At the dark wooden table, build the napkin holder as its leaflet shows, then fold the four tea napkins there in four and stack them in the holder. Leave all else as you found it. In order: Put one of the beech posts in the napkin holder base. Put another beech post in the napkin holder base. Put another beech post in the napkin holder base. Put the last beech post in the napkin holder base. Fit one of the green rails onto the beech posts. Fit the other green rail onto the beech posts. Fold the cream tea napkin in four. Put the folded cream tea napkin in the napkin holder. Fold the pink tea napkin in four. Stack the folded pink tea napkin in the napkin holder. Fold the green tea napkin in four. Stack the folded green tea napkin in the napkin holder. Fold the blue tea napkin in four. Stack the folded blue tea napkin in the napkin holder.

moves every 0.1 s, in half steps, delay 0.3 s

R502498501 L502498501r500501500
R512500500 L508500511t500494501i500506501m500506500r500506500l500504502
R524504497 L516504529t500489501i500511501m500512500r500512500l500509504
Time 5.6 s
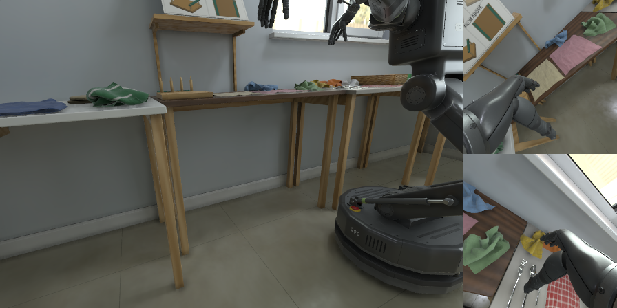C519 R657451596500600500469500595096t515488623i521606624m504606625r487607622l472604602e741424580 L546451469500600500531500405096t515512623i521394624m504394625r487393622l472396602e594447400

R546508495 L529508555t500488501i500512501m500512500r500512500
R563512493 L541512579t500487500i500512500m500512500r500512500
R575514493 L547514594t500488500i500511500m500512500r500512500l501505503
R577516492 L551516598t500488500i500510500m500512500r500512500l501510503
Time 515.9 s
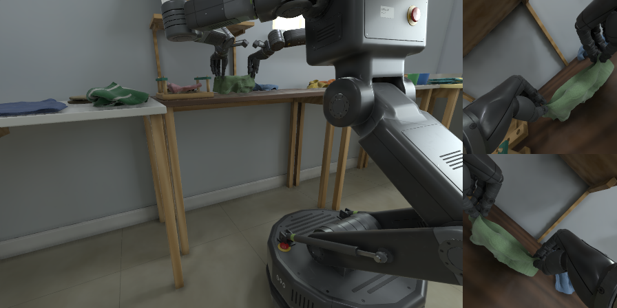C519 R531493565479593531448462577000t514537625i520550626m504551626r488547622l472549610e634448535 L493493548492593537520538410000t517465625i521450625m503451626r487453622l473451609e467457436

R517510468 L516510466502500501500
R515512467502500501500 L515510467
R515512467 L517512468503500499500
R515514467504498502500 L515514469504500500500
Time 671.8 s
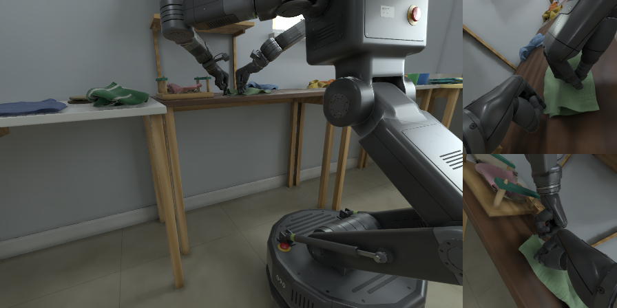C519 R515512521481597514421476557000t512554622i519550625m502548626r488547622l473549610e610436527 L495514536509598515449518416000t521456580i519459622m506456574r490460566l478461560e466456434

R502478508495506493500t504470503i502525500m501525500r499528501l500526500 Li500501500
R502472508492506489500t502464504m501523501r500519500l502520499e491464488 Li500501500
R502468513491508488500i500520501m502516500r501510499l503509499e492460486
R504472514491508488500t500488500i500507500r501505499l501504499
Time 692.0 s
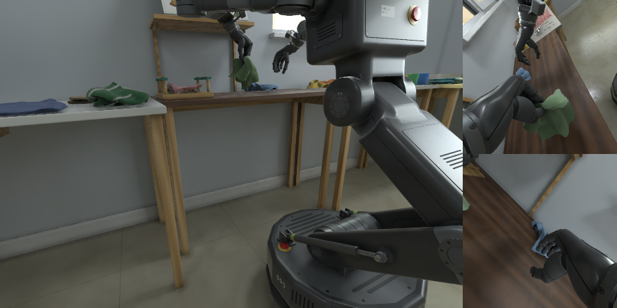C519 R571489569489598514439483577038t515520624i521573625m504573625r488574622l472575609e665420528 L521478536500600500421500439000t514466624i520453625m504454625r488453621l472451609e474438451

L492480498500478500500
L495482497502480501500
L493482496502480501500
L493482496500480500500
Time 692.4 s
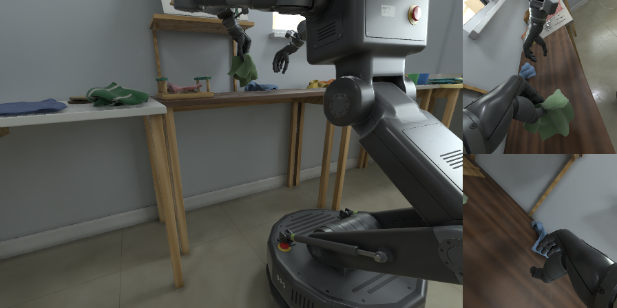C519 R571489569489598514439483577038t515520624i521573625m504573625r488574622l472575609e665420528 L520475535500600500430500429000t514466624i520453625m504454625r488453621l472451609e473435448

L493482496500480500500
L494482499500480500500
L495482497500480500500
L493482496500478500500
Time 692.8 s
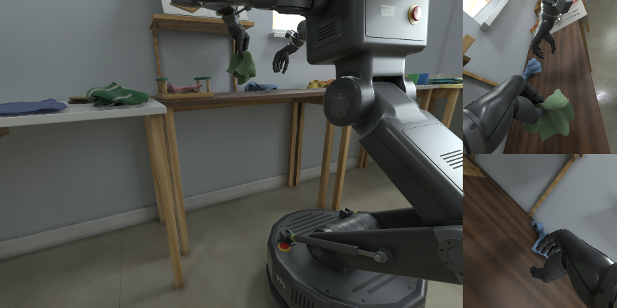C519 R571489569489598514439482577038t515520624i521573625m504573625r488574622l472575609e665420528 L519472535500600500440500420000t514466624i520453625m504454625r488453621l472451609e472432446

L493482496500478500500e500480491
L493484496500480500500e502476492
L493484496500480500500e502480492
L493486496502480501500
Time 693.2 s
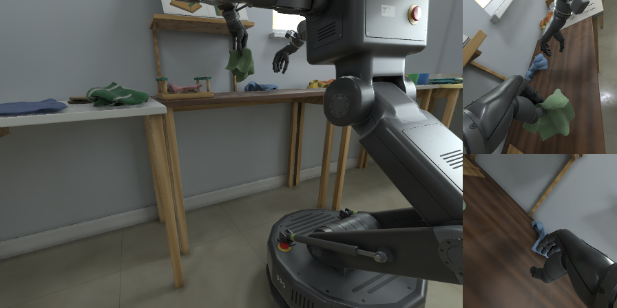C519 R571489569489598514439483577038t515520624i521573625m504573625r488574622l472575609e665420528 L517469535500600500452500413000t514466624i520453625m504454625r488453621l472451609e472429444

L491488495502480501500
L491488495503482499500
L491486495503480499500
L491488495504480500500
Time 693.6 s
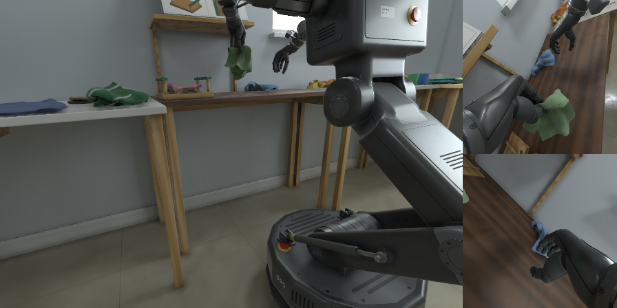C519 R571489569489598514439482577038t515520624i521573625m504573625r488574622l472575609e665421528 L516466535500600500464500407000t514466624i520453625m504454625r488453621l472451609e472426442

L491488495504480500500
L491490495504480500500
L491490495504480500500
L491488495504480500500
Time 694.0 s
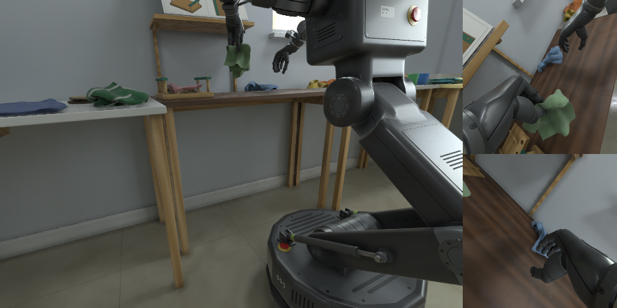C519 R571489569489598514439482577038t515520624i521573625m504573625r488574622l472575609e665421528 L514464534500600502476502403000t514466624i520453625m504454625r488453621l472451609e472424440

L491488495503480499500
L492490493503480499500
L489492494504480502500e503486495
L489490494504480500500e505484496
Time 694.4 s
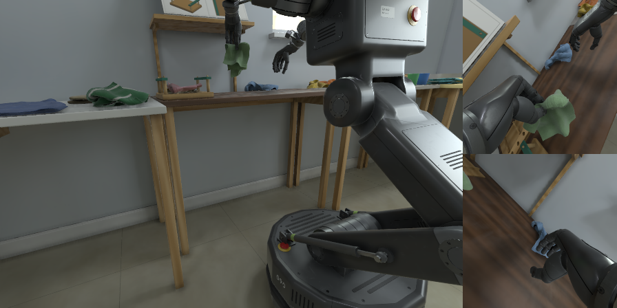C519 R571489569489598514439483577038t515520624i521573625m504573625r488574622l472575609e665421528 L512463534500600505489505401000t514466624i520453625m504454625r488453621l472451609e471422438

L491490495504480500500
L491490495503480499500
L491490495503480499500
L492490493503480499500
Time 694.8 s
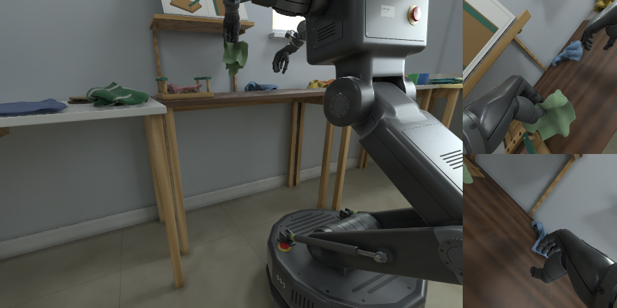C519 R570489569489598514439482577038t515520624i521573625m504573625r488574622l472575609e665420528 L510461533499600507502507400000t514466624i520453625m504454625r488453621l472451609e472420436

L494492494504484502500
L496492495502488501500
hold
hold
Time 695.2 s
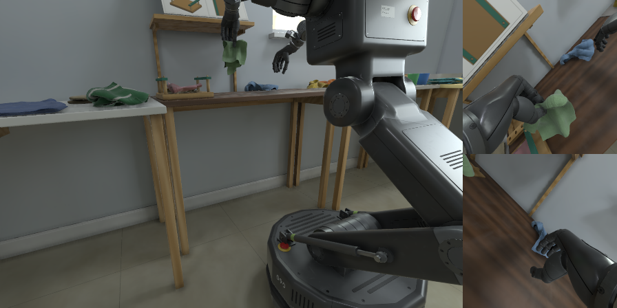C519 R571489569489598514439483577038t515520624i521573625m504573625r488574622l472575609e665421528 L508460533499600509516509402000t514466624i520453625m504454625r488453621l472451609e472418436

hold
hold
hold
L491496495502498501500
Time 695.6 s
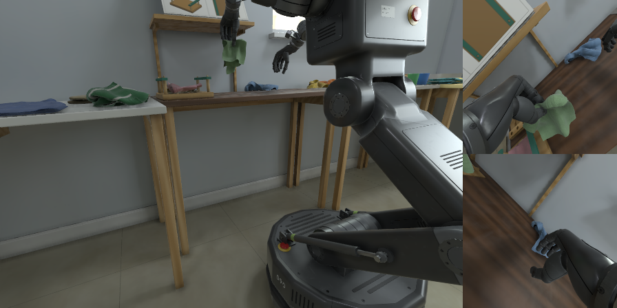C519 R571489569489598514439483577038t515520624i521573625m504573625r488574622l472575609e665421528 L507459532498599510521510403000t514466624i520453625m504454625r488453621l472451609e472418436

L484492491502496501500
L471488486502494501500
L464486483502494501500
L458486481504494500500
L458486481504494500500
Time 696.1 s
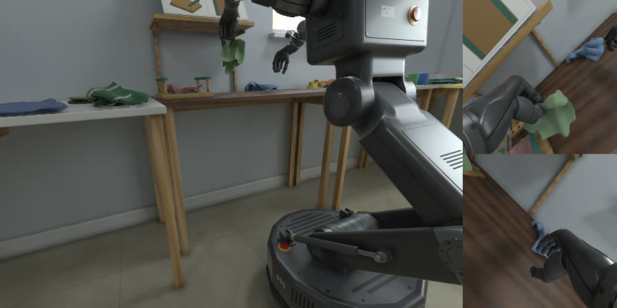C519 R571489569489598514439483577038t515520624i521573625m504573625r488574622l472575609e665421528 L505458532497599510523511403000t514466624i520453625m504454625r488453621l472451609e472418435

L459486482502494501500e492500473
L459486482502494501500
L458486484502494501500
L457490483504494502500
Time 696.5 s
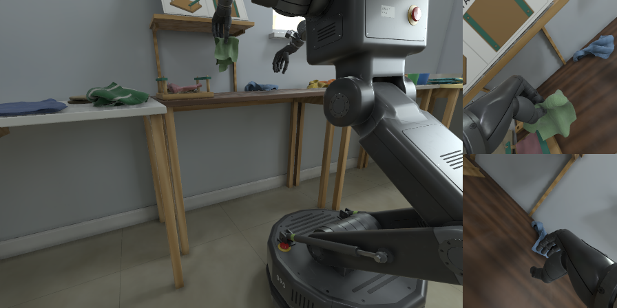C519 R570489569489598514439482577038t515520624i521573625m504573625r488574622l472575609e665421528 L498456528497599513526513404000t514466624i520453625m504454625r488453621l472451609e469420429

L457490483504494502500
L458492481504494502500
L458494481
L458496481504496502500
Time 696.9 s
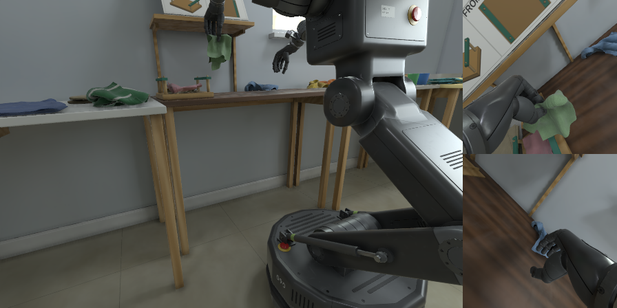C519 R571489569489598514439482577038t515520624i521573625m504573625r488574622l472575609e665420528 L489454526496599514530515406000t514466624i520453625m504454625r488453621l472451609e468420424

L457496483504496502500
L457496483504496502500e494510474
L458496481502496501500e496506475
L458496481502496501500
